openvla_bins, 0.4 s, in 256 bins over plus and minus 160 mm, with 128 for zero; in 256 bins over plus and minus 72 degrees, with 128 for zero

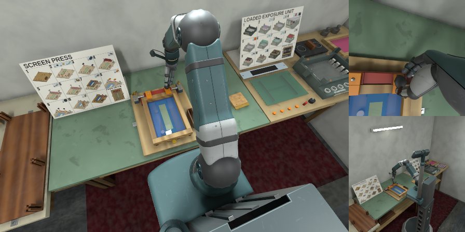R -37 -181 901, -19 90 40, 25 -35 90, 35, tips 15 22 124, 24 72 125, 6 72 125. Base. Camera 766, 0 -50 -87

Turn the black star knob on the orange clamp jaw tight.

123 128 128 127 91 64 94 128 128 128 128 128 128 128 128 128 128 128 128
